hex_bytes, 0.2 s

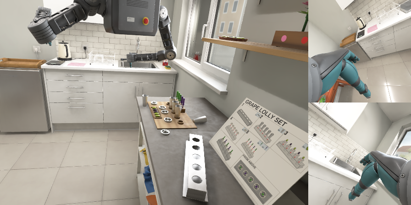R -198 334 1883, -1 71 70, 3 -70 71, 96, tips 15 -12 123, 21 106 124, 4 106 125, -13 107 122. L -749 170 1422, 0 100 0, 55 0 -83, 96, tips 15 12 123, 21 -106 124, 4 -106 125, -13 -107 122. Base. Camera 553, 3 37 93, 100 -8 0

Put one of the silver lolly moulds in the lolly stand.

800800800800800800000800800800800800800800800800800800800800800800800800800000800800800800800800800800800800800800800800652
